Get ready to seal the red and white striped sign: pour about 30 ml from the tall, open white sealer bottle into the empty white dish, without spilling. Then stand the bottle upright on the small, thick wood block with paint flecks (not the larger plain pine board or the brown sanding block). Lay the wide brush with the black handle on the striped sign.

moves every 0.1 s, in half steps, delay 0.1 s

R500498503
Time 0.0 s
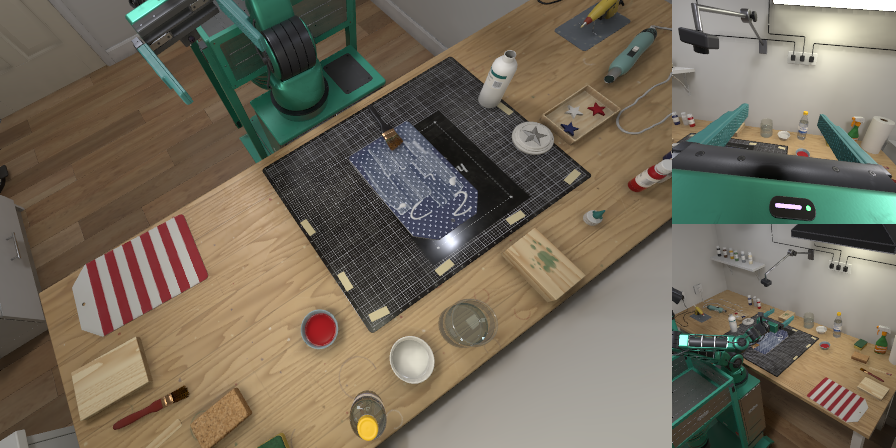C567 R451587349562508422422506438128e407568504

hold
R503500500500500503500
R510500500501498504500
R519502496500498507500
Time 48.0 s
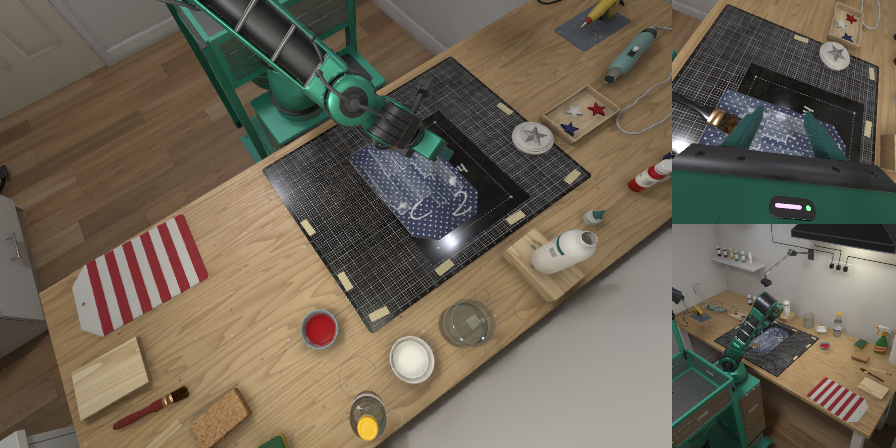C567 R545675372545581537572491431070e434556381

R447504563487442507495
R447504560487442507500
R449504562486442508496e545492507
R447504560486442508500
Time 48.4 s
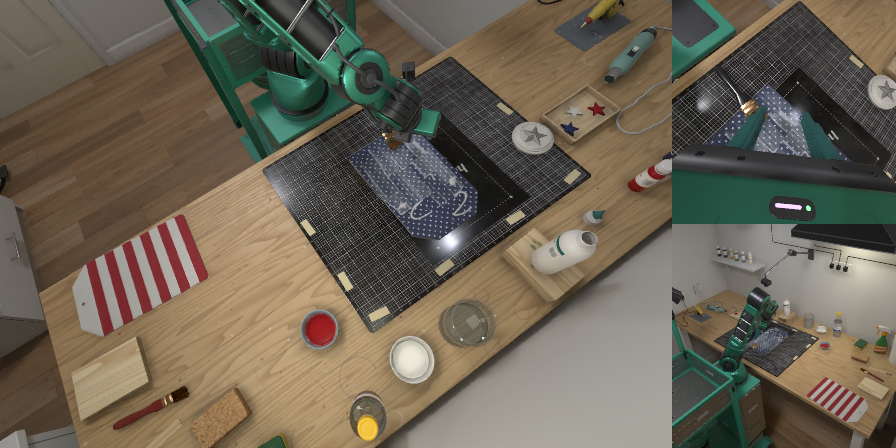C567 R534677385524587543594490468061e441550389

R448502558487444507497
R448502558487442507500
R448502555487444507500
R455502550487448507500
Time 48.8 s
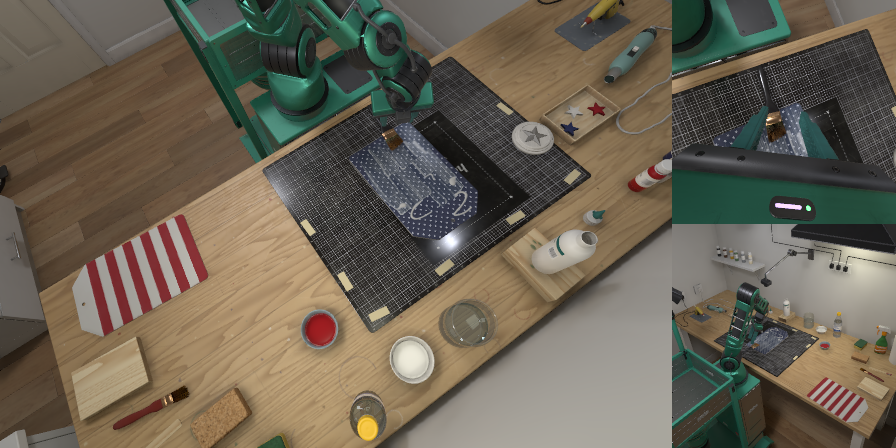C567 R523678397502592540599494510058e449544401

R459500545490454507497
R468498531492466506500
R480496520494480502500
R488496511498490501500
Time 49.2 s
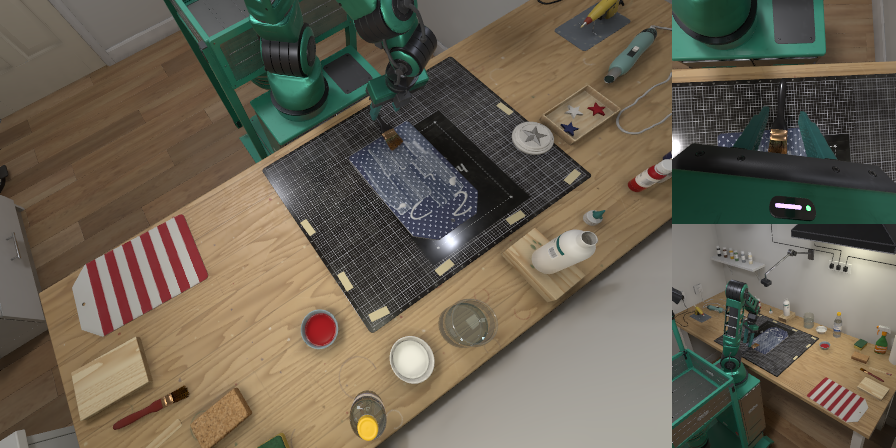C567 R516679404487594532592500539055e456540414

hold
hold
hold
R495502504495500496497
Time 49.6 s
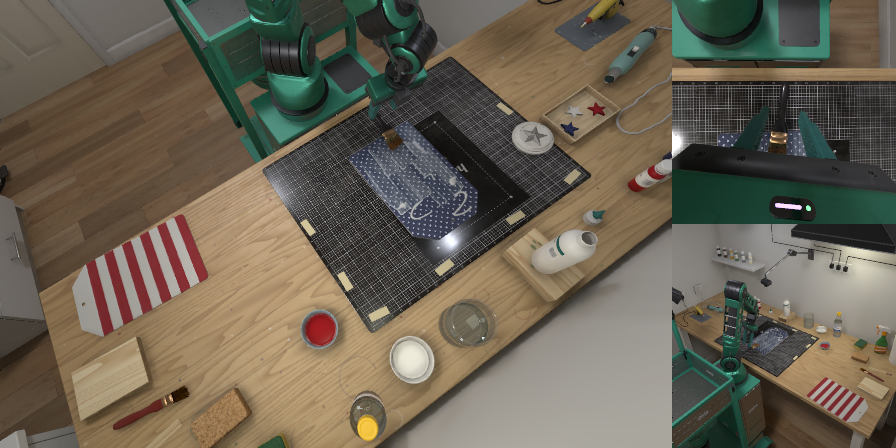C567 R515679405486594531591500541055e457540416

R494514505491498494495
R493528507484496492500
R492540506481496491500
R492538506485496493500
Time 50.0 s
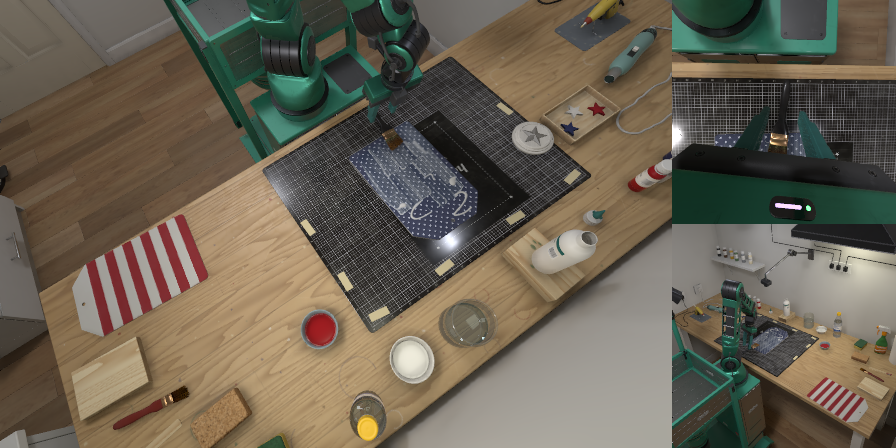C567 R515685406489596524590500543050e458539420

R494532505492498496495
R496520505
R496510505499500498495
R498502504
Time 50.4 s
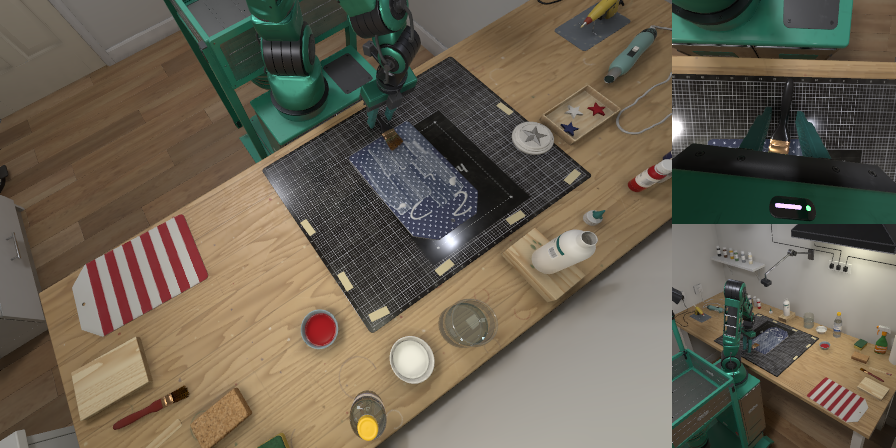C567 R514692407491598519590500544040e459540417

hold
R498496501499500498495
hold
R498496501499500498495
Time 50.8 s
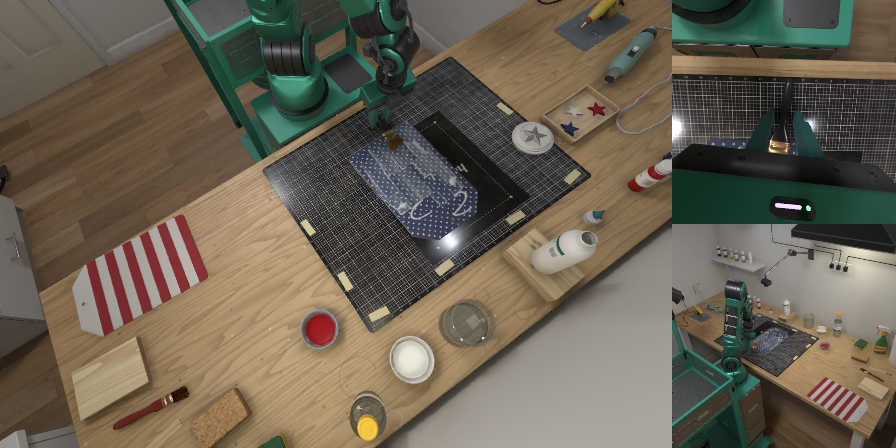C567 R514692407491598519590500544035e459540416

hold
R498496501500500500495
hold
R498496501500500500495
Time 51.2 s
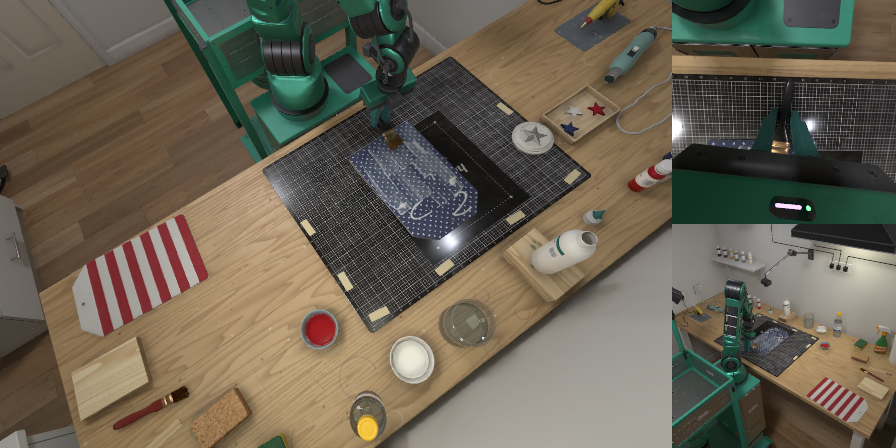C567 R514692407491598519590500544025e459540416

hold
R498496501499500498495
hold
R497496502500500500495
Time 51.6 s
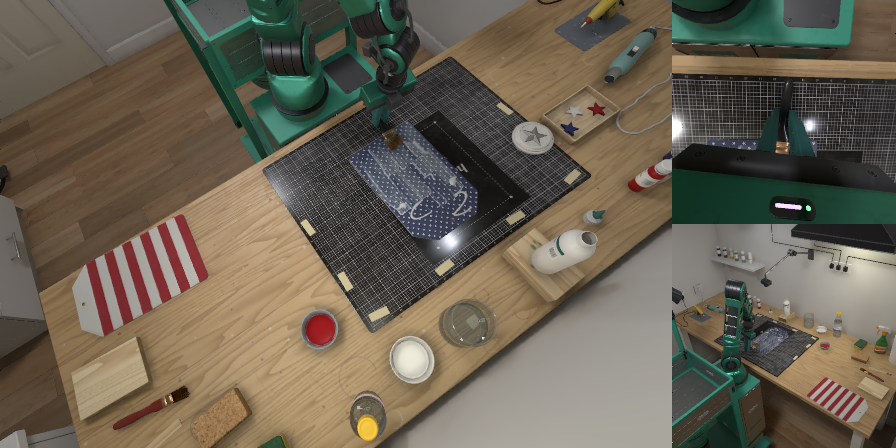C567 R514692406491598518590500544017e459540416

hold
hold
hold
R500488503
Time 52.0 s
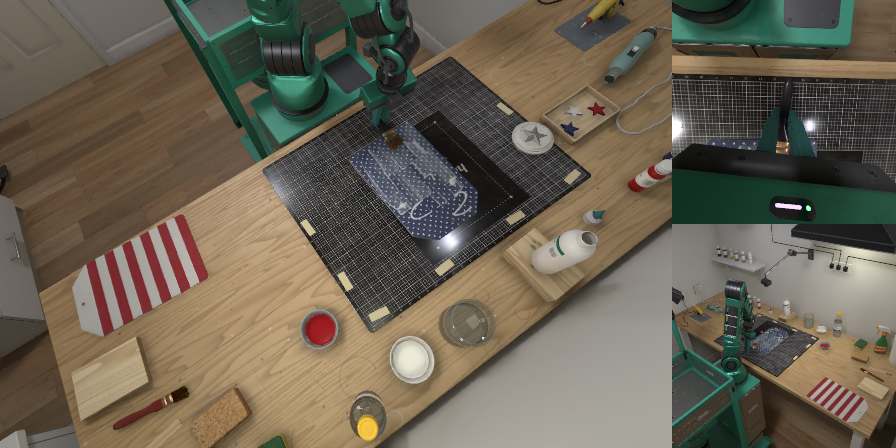C567 R514692406491598519590500544016e459540416

R498476501
R495452494499502498500
R487436482499506498500
R467444455499516498500
